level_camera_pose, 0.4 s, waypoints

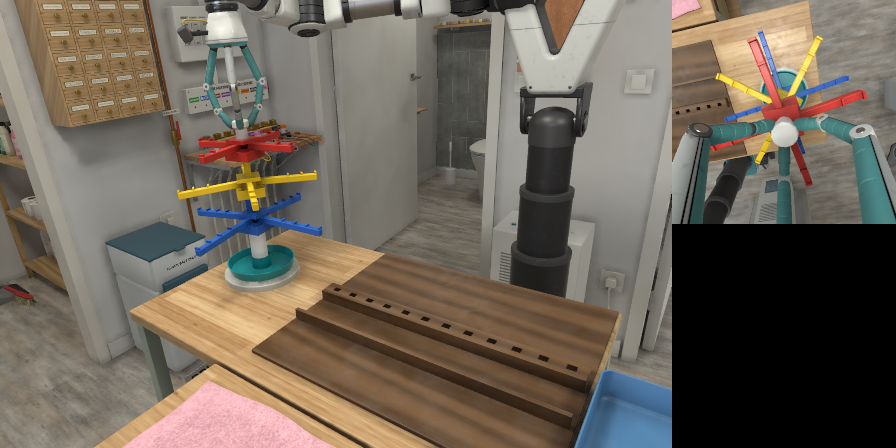R -204 146 934, 0 100 0, -18 0 98, 26, tips 0 -18 198, 17 10 199, -17 10 199. Base. Camera 1339, -3 38 93, 100 7 0
R449536484500600500482500598026t500500500i500500500m500500500 B500500500

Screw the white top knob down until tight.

R449537484501600500573500569012t500521493i471484487m529482487
